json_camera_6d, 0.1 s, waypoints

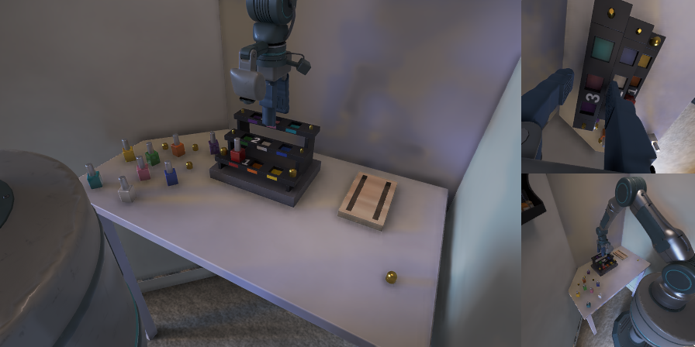R 23 -129 735, 1 81 59, -50 51 -70, 54. Camera 475, -1 -81 -59
{"arm": {"position": [0.023, -0.129, 0.735], "rotation": [0.865, 0.291, -0.408, -0.501, 0.514, -0.696], "gripper": 0.054}}

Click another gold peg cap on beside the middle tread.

{"arm": {"position": [-0.002, -0.144, 0.723], "rotation": [0.867, 0.287, -0.407, -0.498, 0.507, -0.704], "gripper": 0.054}}
